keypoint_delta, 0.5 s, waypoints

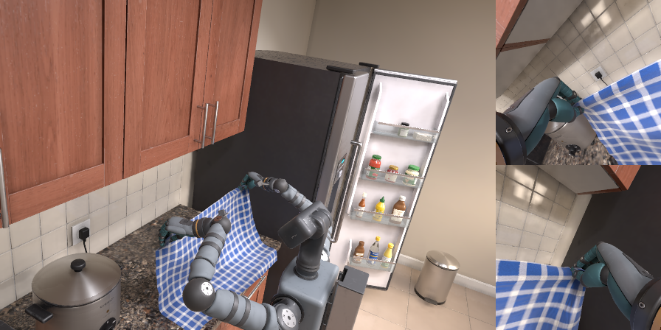R 72 705 1574, -53 78 32, -41 -57 72, 0, tips 16 45 123, 23 52 126, 5 46 125, -13 47 121, -27 49 109. L -177 704 1065, -47 87 13, 84 49 -24, 0, tips 13 -43 124, 22 -49 125, 5 -51 126, -13 -47 121, -27 -49 109. Camera 1886, 5 35 94, 99 -14 0

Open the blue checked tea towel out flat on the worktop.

R432567525511502514512501514t505536477i495474488m500489493r500501500l499501500 L434567531504503497503504496t507462477i495524487m500514492r500500500l500500500
